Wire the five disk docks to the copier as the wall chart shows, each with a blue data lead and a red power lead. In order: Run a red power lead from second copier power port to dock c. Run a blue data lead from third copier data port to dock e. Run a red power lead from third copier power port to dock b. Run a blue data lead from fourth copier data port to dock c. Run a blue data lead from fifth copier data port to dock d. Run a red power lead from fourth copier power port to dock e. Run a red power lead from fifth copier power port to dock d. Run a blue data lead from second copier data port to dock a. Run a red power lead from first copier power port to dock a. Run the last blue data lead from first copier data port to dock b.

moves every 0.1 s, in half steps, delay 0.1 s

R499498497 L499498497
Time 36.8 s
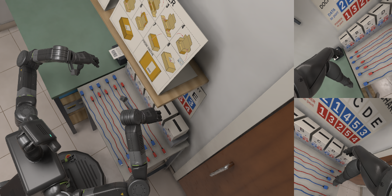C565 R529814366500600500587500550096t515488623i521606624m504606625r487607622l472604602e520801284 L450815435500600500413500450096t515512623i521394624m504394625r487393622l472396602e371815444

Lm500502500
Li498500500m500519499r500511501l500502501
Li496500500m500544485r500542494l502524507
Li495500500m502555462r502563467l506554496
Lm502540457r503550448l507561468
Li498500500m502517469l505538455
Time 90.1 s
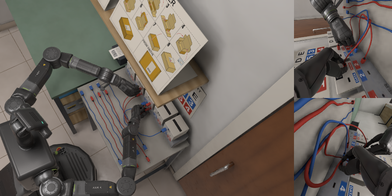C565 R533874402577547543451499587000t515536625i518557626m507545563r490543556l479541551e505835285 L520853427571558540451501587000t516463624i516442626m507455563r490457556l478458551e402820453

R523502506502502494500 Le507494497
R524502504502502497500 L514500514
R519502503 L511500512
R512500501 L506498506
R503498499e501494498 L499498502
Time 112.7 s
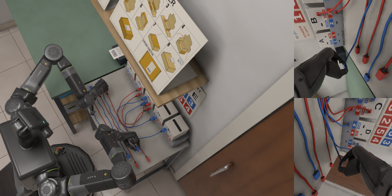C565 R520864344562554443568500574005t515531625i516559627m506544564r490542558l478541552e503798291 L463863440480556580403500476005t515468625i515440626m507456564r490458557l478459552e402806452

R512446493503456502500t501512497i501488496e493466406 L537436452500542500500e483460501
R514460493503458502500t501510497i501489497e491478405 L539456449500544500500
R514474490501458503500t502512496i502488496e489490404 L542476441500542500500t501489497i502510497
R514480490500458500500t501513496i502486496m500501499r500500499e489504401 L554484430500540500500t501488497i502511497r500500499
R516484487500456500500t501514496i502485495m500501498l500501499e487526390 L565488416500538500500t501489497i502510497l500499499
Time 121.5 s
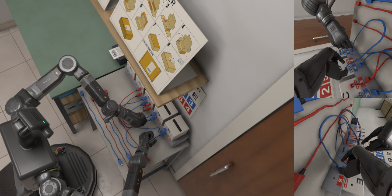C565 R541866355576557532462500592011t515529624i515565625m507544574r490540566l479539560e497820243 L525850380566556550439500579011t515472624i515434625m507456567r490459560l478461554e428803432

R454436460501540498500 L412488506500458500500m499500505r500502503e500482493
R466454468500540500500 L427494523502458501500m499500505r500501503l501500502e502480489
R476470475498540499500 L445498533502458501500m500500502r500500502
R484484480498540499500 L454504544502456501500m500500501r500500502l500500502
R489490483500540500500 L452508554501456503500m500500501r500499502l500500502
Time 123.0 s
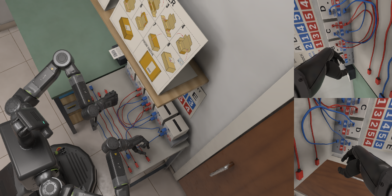C565 R532855337568556453557500582011t515529624i515565625m507544574r490540566l479539560e505822265 L478854419488556582401500485010t515471625i515435626m506457574r490460566l479461559e420799439

R508540484502536504500e506518538 L468540551497464498500e498476492
R511564483506534506500e504532527 L468566556491470499500e493510510
R515572488507528507500e501536517 L479580546491476496500e500538514
R513576494507522504500e500540514 L490586529491480496500e511554509
R512562496505516503500 L501570517494484498500
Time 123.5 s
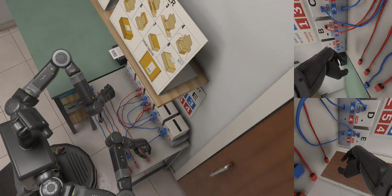C565 R534869333550561438578500563011t515529624i515565625m507544574r490540566l479539560e505829271 L471868430468561573408500460010t515471625i515435626m506457574r490460566l479461559e420802439

R509544497505510503500 L503548509496488499500
R504520498 L501524503497494498500
R498504499
hold
hold
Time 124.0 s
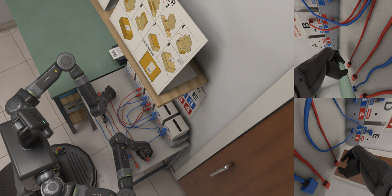C565 R535877332545563437581500558011t515529624i515565625m507544574r490540566l479539560e505832272 L472877432464563569412500453010t515471625i515435626m506457574r490460566l479461559e421807439

hold
hold
hold
L501498503
hold
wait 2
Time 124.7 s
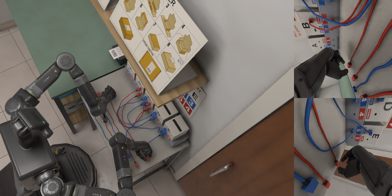C565 R535877332545563437581500558011t515529624i515565625m507544574r490540566l479539560e505832272 L472877432464563569411500453010t515471625i515435626m506457574r490460566l479461559e421807440

R497506501492500494500 L499508497509502504500
R496516502485500490500 L499516497516504508500
R496524502487500491500 L501522498514504507500
R499520502 L500520500
R497514501 L498516499
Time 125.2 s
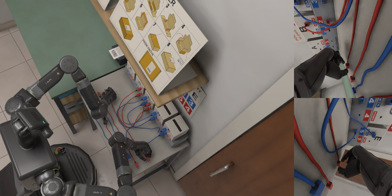C565 R535880332548556432582500558011t515529624i515565625m507544574r490540566l479539560e505835275 L472880432463556574411500455010t515471625i515435626m506457574r490460566l479461559e425810437

R497510501 L498510499
L497504501
hold
hold
R497500501t500504500i500495500 Lt501494500i501505500
L497502501
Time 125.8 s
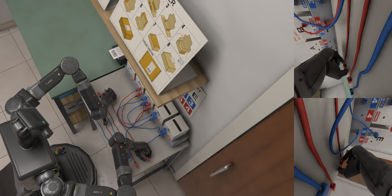C565 R535882332548556433581500558011t515529624i515565625m507544574r490540566l479539560e505835275 L472882432463556574411500455010t514471625i515435626m506457574r490460566l479461559e426811436

Ri501494500 Lt501494500i501506500
Rt500504500i501493499 Lt501494500i501507500
Ri501492499 Lt500495500i501508500
R498502499t500503500 Li501509499
Rt501500500i500497499 Lt501494498i502509497m500500499
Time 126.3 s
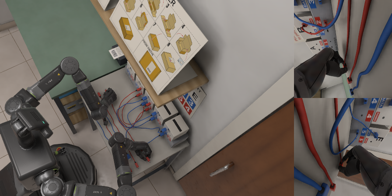C565 R535882333548556433581500558003t515534624i515560626m507544574r490540566l479539560e505835276 L473882432463556574411501455001t515464625i515439627m506457574r490460566l479461559e426811436

Rt501505499i501493498r500500499l500500499 Lt502489496i503514495m500500497r500500498l500499498
Rt501510497i502488496m500500497r500500497l500500497 Lt502484494i503518493r500500497l501500497
Rt502514495i503484494l501500497 Lm500500497r500500497l501500497
Ri503484494m500500497r500500497 Li503519493m500500497r500500497l501499498
Rt501512496i503483494m500500497r500500497l501501497 L496504499m500500497r500500497l501500498
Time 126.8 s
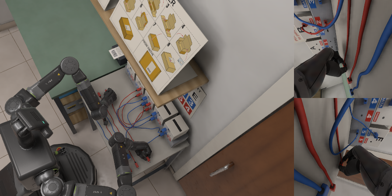C565 R535882333548556433581500558000t515536624i516559626m507544571r490540563l479539557e505836276 L473882432463556574411501455000t515462624i515440627m506456571r490460563l479461556e426811436

R496494499m500500497 L497494498m500500497r500500497l500500498
R494480501m500500497r500500497l500500498 L499476494
R495462504500494500500m500500497r500500497l500500498 L503454492499508502500m500500497r500499497l500500498e494466498
R493448507500484500500t501509497i502489496m500500497l500500498e503466485 L504438491500522500500t501489497i502514496m500500497l500499498e479448506
R492440509500472500500t501505499i501493498m500500497r499501498l500501498 L506430487500534500500t501493498i502510497m500500497
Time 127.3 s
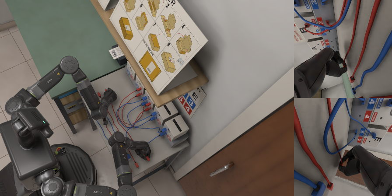C565 R535878333550556434580500560001t515535624i516558626m507544567r491540559l479540554e505833274 L473877432465556575409500458000t515463625i515440626m506456567r490460559l479460553e424805437

R492434512500466500500 L507420486500540500500t501492498m500499498r499499499l500499499
R494434513500466500500t501506498r500502499 L516418477500540500500t501491497r499498500
R494434513500466500500 L523420465500540500500e466444504
R496440509500464500500 L530436455500540500500e477454499
R498448506500464500500 L532456449500542500500e486468496
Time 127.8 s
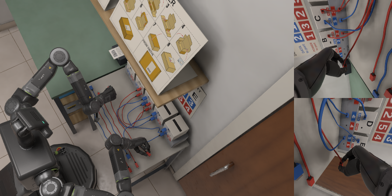C565 R534862337566556450560500580002t515534624i516558626m507544565r490542557l479541552e504823264 L478858426492556583400500490001t515464625i516441626m506455564r490458558l478459552e415792439

R499460502500464500500t500508498 L536478442500540500500e502490494
R501464503501464498500t501507498 L544484431498538499500e514492486
R500476500500464500500t501508498i501492497r499500500 L550494421498538499500i501509497m500500501l500500501e530498472
R501482498500466500500t501510498i501490497m500501499r499501499 L556496412498538499500e537500467
R502482497502466501500t501511497i502489496l500501499 L559494407500538500500t502491497e539500463
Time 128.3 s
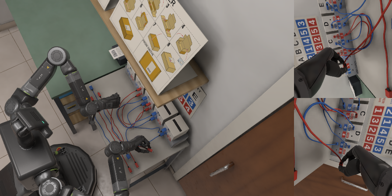C565 R535854339578556472533501594002t515534624i516558626m507544565r490542557l479541552e500820250 L490854409519556581403500523001t515464625i516441626m506455565r490458558l478459552e420790434

R502484497502464501500t501513496i502488496 L558492409500536500500t502489497i502511497l501500500e540504462
R502486497500464500500t501511496i502489496m500500499 L557494411498536499500t502488496i502512496m500500499r500500499l501499499e536504464
R502486497500464500500t501512496i502488496r500500499 L558494409498536499500t502487496i502514496m500500498r500500498
R504492498500464500500t502513495i502486495 L557496411498536499500t502485495i502515495l500499499
R506492499500464500500t502514496i502485495 L560494410498538499500t502484495i502517494r500499499
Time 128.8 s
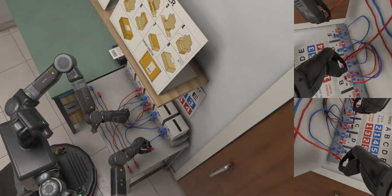C565 R536851339583556496504500600001t515535624i516558626m507545563r490543556l478542551e493819238 L506853386542556571414499551001t515463625i516441626m506455564r490458557l479458552e429791425

R507494500500464500500 L556496420498538499500t502483494m500500499e529512471
R507492500502466501500 L546498434498538499500t502484495
R512492503502464501500t502514495 L545512453499536497500r500500499
R518498509500464500500 L558540471498530499500
R533500522500464500500 L565564493500526500500
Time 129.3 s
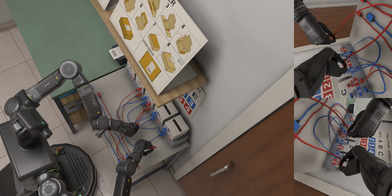C565 R539850340580557521474500597001t515535624i516558626m507545563r490543556l478542551e489817232 L520854368562556555434500575000t515463625i516441626m506455563r490457556l478458551e434796420

R549508535500468500500 L562574515500526500500e517560504
R558510543501472498500t501510497i502489496e532508545 L556574532498524499500
R553512543501478498500t501506498i501493498 L556564539498518499500
R547508538501484498500r500500501 L554550541498512499500
R536504529m500500501l500500501 L547530534
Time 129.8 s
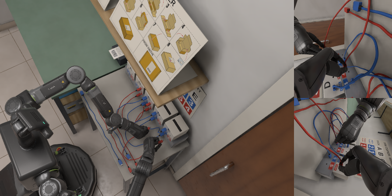C565 R551853349573556539452500588002t515534624i516558626m507545563r490543556l478542551e496818241 L536871372571556543448500586000t515463625i516441626m506455563r490457556l478458551e438810421

R526502519500496500500i501493498 L532516524
R511500509m499499502r500500501l501499501 L517504511t502485495i503515495
Lt502490497i502511497l500500499
Lt501492497i501509497m500500501l500501500
Lt501491497r500500501
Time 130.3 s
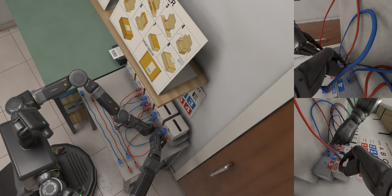C565 R556854352571556542450500587002t515535624i516558626m506544565r490542558l479541552e498820245 L543874376572556541450500587001t515463625i516440627m506455563r490457556l478458551e439812419

R497498501 Lm500500502l501501501
Lr500501502l501500501
L497498501
R496496502
hold
hold
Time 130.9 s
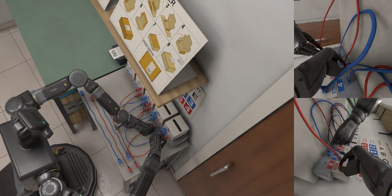C565 R556854352572556542450500587002t515535624i516558626m506544565r490542558l479541552e498820245 L542874376572556541450500587001t515464625i515441626m506455565r490458558l478459552e439813419

hold
R501496503499498502500 L499496504500502500500
R504496505498498503500 L503492507
R506496506497498505500 L506492509
R504494508498498503500 L507494507
R504496508 L507496507
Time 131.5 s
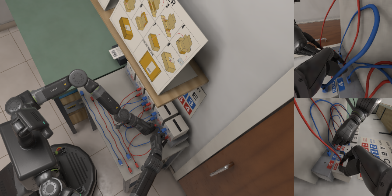C565 R557853353569559542449500586002t515535624i516558626m506544565r490542558l479541552e499820247 L544874377572556541451500587001t515464625i515441626m506455565r490458558l478459552e439812419

R506496506 L506496506
R507496504 L506496506
R507496504 L506496506500500500500
Rt500507498i501492497
Rt500509498i501491497m500501499 Lt501489497i502511497
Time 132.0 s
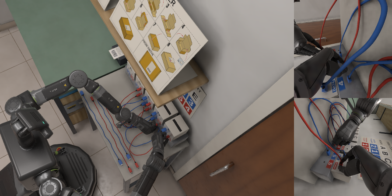C565 R559853354569559542448500586001t516535624i516558626m506544565r490542558l479541552e499821249 L545873378572557541451500587001t516464625i516441626m506455565r490458558l478459552e440811418

Rt501510497i502490496r500500499l500501499 Lt500488496i502512496m500500499r500499499
Rt501512496i502488496m500501498 Lt500486496i502514496l500500499
Rt500513496i502487496 Lt500486495i502515495r500499498
Rt500514495i502486495r500501499 Lt501484494i503517494m500500499
L501498506
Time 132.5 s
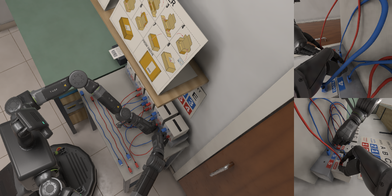C565 R559853354569559542448500586001t516535624i516558626m506545563r490543557l478542551e500821249 L545873378572557541451500587000t516463624i516441626m506455564r490457556l478459551e440811418

R502498504t502521492i504479491 L503498507t501477491i504524490
R506498506t502525489i505474488 L505500511t502472488i505528487
R510498507t502526489 L508500513i503529487
R513498506 L510500514i503529486
R516500508t502525490 L512500518
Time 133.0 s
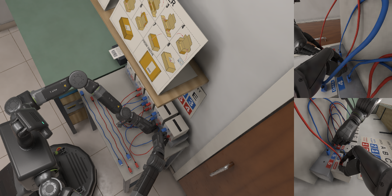C565 R560853355569559542448500586000t516536624i516557626m506545563r490543556l478542551e500821250 L546873379572557540451500587000t515462624i517441626m506455563r490457556l478459551e440812417

R518500509 L513500521
R518500509 L514502522
R516500508 L514500519
R518500509 L516500520
hold
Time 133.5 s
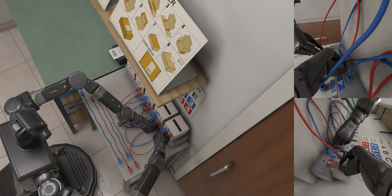C565 R561853355569559542448500585000t517536624i516557626m506545563r490543556l478542551e501822252 L547873379572557540452500588000t516463624i516441626m507455563r490457556l478459551e440812416

R513500506 L511500517
R507500504e499492497 L505500511
R499498502 L501498503
R491496499 L495496497
R488496499 L493496496
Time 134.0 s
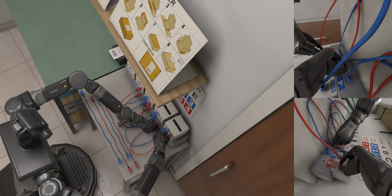C565 R561853355569559542448500586001t516536624i516557626m506545563r490543556l478542551e500820250 L547873379572557540451500587000t515463624i516441626m507455563r490457556l478459551e440812417

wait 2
Lt503475490i505526489m500500499l500499500
Lt502483494i503518493
Lt502486496i503515495
hold
Rt501514495i502486495 Lt501492498i501508498
R491496499t501500500i500499500 L492496497t500499500i499500500
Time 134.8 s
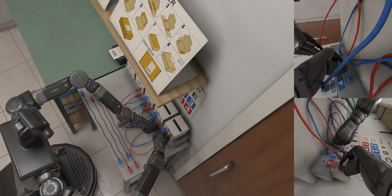C565 R560853355569559542449500586001t515535624i516557626m506545563r490543556l478542551e500820249 L547873379572556541450500587001t515464625i517441626m507455562r490457556l478458551e440811418

Rt500499500i500501500 Lt500500499i499499500
R489496498t500499500i500501500 Lt500501499i500499499
R483496493t500499499i500502499 L486496493t500501499i500498499
R469496485502500497500t501498500i500503500 L469496485t500502500i499497500
R456494476502504494500t500495500i499506500m500498503r500498503l500498502 L452488475500496500500t500506500i499494500m500502503r500502503l501502502e491488513
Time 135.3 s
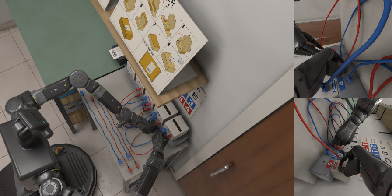C565 R558853354569559542448500586005t515532624i516559625m506545563r490543556l478542551e499820247 L545873377572556541451500587005t514467625i516439626m507455562r490457556l478458551e439811419

R446490466502510494500t500497500i499505500m500499503r500499503l500499503 L441472473501488498500i500496500m500501507r500503504l500501502e492476509
R445486463499518497500m500499507r500498507l501497504 L437454472501478498500t500503500i500499500m500501505r500502507l500501504
R448486463500526500500l501499505 L437442475501472498500i500501500m500500503l500501503
R450488467500530500500r500500504l500500503 L437438480502466501500m500500506r500500504l501502504
R450490467500534500500i500499500m500500502r500500502l500500503 L431434488502464501500i500501499r500500502l501502503
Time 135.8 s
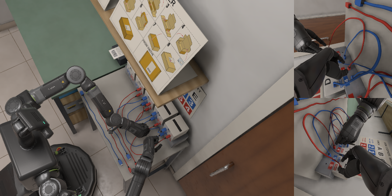C565 R546851345576556532460501592010t515529624i515565626m506543570r490541563l479539557e492816235 L531864371566555551438500579011t514472625i515435626m507457568r490460563l478460555e437803420

R448492463500540500500m500500502r500500502 L421432496500462500500r500500502l501501504e490434479
R450498467500542500500m500500502 L422446513500460500500r500500502l501500502e490446486
R456502473500542500500m500500502r500499501l500500501e500506500 L428468532499458502500e491464492
R466506482500542500500m500500502e512502515 L434488552501458503500m500500501e492482502
R473504489501542498500m500500502e520500528 L434498567502456501500l500500501e487488508
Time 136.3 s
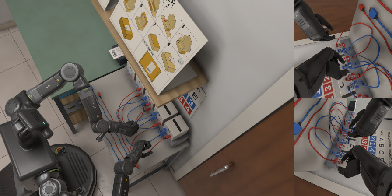C565 R535851336582556506492501600010t515529624i515565626m506543572r490540566l478539559e490818233 L512852375546556569417500555010t514471625i515436625m507457573r490460566l479461559e434792418

R474510492500540500500e527504539 L427504577502456501500e485490519
R477510492500540500500e529502546 L422504585500456500500e479492524
R477512492500542500500 L420502588500456500500e476494529
R476514493500542500500 L420504588502456501500e475496531
R474514492498540499500 L421504587501454503500e475498531
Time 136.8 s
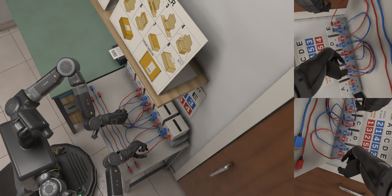C565 R530854333580556478527500596010t515529624i515565626m506543574r490540566l478539560e497818244 L494853394519556581403501522010t514471625i515436625m507457574r490460566l479461560e428790425

R477518492498540499500 L420506588501454503500e470502538
R478516493498540499500 L421502587500456500500e466504540
R480518494499542502500 L422504585500456500500e466504537
R483516493499542502500 L436506571502456501500e479498520
R483518493498540499500 L452512557501456503500e494488498
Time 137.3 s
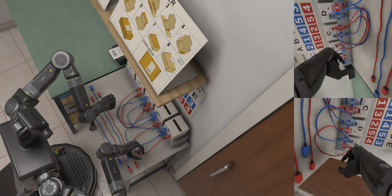C565 R524858330568556453558500582010t515529624i515565626m506543574r490540566l478539560e504821261 L474854415489556582401500486010t514471625i515436625m507457574r490460566l479461560e421790434

R483522493500540500500e513512564 L457530551497462501500e492500504
R481534489501540503500e511470567 L453556553492468497500e488526526
R484550484503538502500e506458559 L460578543491474496500
R489562481503534502500e504476544 L474586528491478496500
R493566481505528503500e504504527 L488576514492482497500
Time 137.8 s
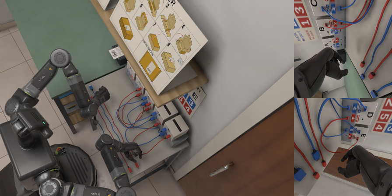C565 R520868326548558434581500559010t515529624i515565626m506543574r490540566l478539560e506817275 L463867426467560573409500459010t514471625i515436625m507457574r490460566l479461560e420797437

R498552484505520503500e502516516 L494556506495486497500
R498528492503510502500 L496530502
hold
hold
hold
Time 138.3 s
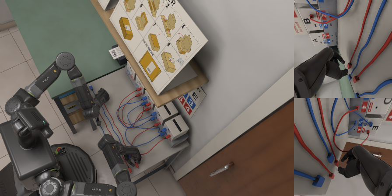C565 R519877324539560430587500549010t515529624i515565626m506543574r490540566l478539560e506820277 L462877428463563568412500452010t514471625i515436625m507457574r490460566l479461560e422802438

hold
R497510501489500495500e500478536 L498506499508500506500
R496520502481500489500e499464567 L498514499515498510500
R498522503482500491500e497472565 L498520499
R499520502 L500520500506500502500
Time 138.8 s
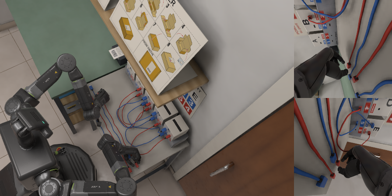C565 R519879324541553426587500549010t515529624i515565626m506543574r490540566l478539560e506815286 L462879428460557572413499451010t514471625i515436625m507457574r490460566l479461560e426804435

R498514499 L498516499
R497510498 L497510498
hold
L498502499t501500500
Rt500500501
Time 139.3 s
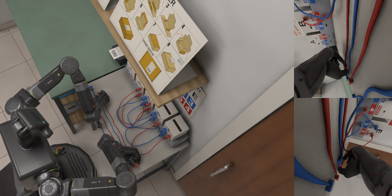C565 R519882324542551425587500549010t515529624i515565626m506543574r490540566l478539560e506816287 L462882428460556573412500452010t514471625i515436625m507457574r490460566l479461560e427806434

R498500499500500500500
hold
Rt501505500i501494500 Lt502494500i500504500
Rt501506500
Rt501507500i501493500 Lt502494500i501504500
R498500499t500506499i501492499 Lt501495500i501505500
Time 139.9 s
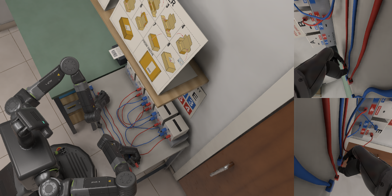C565 R519882324542551425587500549005t515533625i515563626m506543574r490540566l478539560e506816287 L462882428460556573412500452004t515467625i515438626m507457574r490460566l479461560e427807434

Rt500506499i501491499 Lt501495500i501505500
Rt501502499i501494498 Lt500494500i500506500
Rt501508498i502489497m500500499r500500499l501500499 Lt501496498i501506498l500500499
Rt502514496i503483495m500500497r500500497l501500497 Lt501491496i502511496m500500497r500500498l500499498
Rt502517494i504481493 Lt502486494i503516494r500500497l501500497
